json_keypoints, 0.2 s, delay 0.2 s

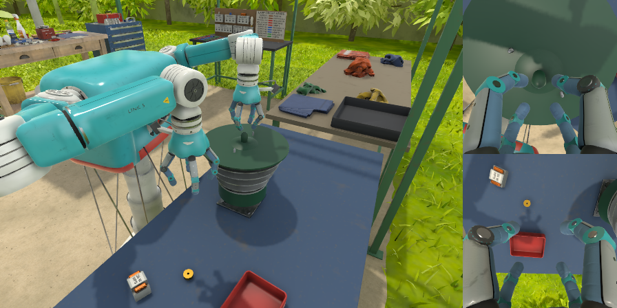R 401 -287 312, 1 -1 -100, 83 56 0, 69, tips 0 -41 123, 41 0 123, 0 41 123, -41 0 123. L 444 6 323, -1 0 -100, 97 -24 -1, 44, tips 0 29 123, 28 0 123, 0 -29 123, -28 0 123. Base. Camera 629 -704 679, -26 80 -54, 95 31 1
{"right": {"points": [399.9, -285.8, 432.3, 363.8, -311.7, 312.2, 437.6, -261.7, 312.3], "thumb": [0.0, -41.5, 122.9], "index": [41.4, 0.0, 123.4], "middle": [0.0, 41.0, 122.7], "ring": [-41.5, 0.0, 122.9]}, "left": {"points": [445.2, 5.9, 442.7, 475.5, -1.6, 322.5, 413.3, 13.6, 322.9], "thumb": [0.0, 28.7, 122.8], "index": [28.5, 0.0, 123.3], "middle": [0.0, -28.7, 123.0], "ring": [-28.4, 0.0, 122.9]}, "base": [0.0, 0.0, 0.000]}

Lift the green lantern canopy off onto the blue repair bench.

{"right": {"points": [399.8, -286.0, 432.0, 363.6, -312.1, 311.9, 437.6, -261.8, 312.0], "thumb": [0.0, -40.8, 122.8], "index": [41.1, 0.0, 123.0], "middle": [0.0, 41.4, 122.7], "ring": [-41.8, 0.0, 122.9]}, "left": {"points": [443.5, 6.7, 417.7, 473.9, -0.8, 297.5, 411.6, 14.3, 297.9], "thumb": [0.0, 28.3, 122.6], "index": [28.6, 0.0, 123.2], "middle": [0.0, -28.8, 123.0], "ring": [-28.1, 0.0, 123.0]}}
